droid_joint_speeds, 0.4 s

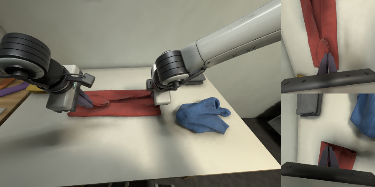R joints 133 12 -129 117 -97 49 8, 484 -39 32, 52 6 -85, -85 -10 -52, 5. L joints 134 55 -125 135 -91 72 -8, 402 227 46, 34 4 -94, -93 -11 -34, 4. Torso joints 206. Base. Head 3 46. Camera 151 4 377, 70 3 -72, 5 -100 0

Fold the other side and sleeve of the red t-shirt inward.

[0.01, 0.04, 0.04, -0.02, 0.15, 0.02, -0.14, 0.71, 0.00, -0.01, 0.03, -0.04, 0.11, 0.03, -0.05, 0.72, 0.000, 0.000, 0.000, 0.000, 0.00, 0.00]
